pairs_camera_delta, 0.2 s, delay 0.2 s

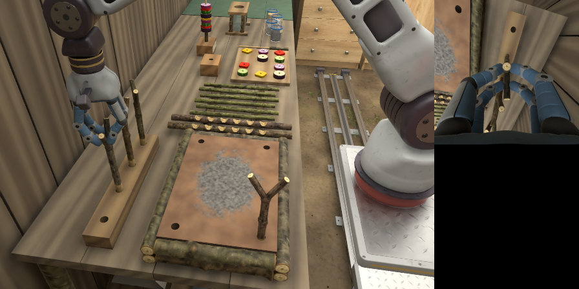R -231 -23 721, 0 79 62, -99 7 -8, 7, tips 18 -11 146, 18 12 146, -18 11 146, -18 -11 146. Camera 1435, 0 -79 -62

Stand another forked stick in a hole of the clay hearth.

position x=+1 y=-21 z=-17 rotation rx=+0.0 ry=-0.2 rz=-0.2 grip=-7 thumb thumb_x=+0 thumb_y=+14 thumb_z=-7 index index_x=+0 index_y=-22 index_z=-12 middle middle_x=+0 middle_y=-22 middle_z=-12 ring ring_x=+0 ring_y=+21 ring_z=-11
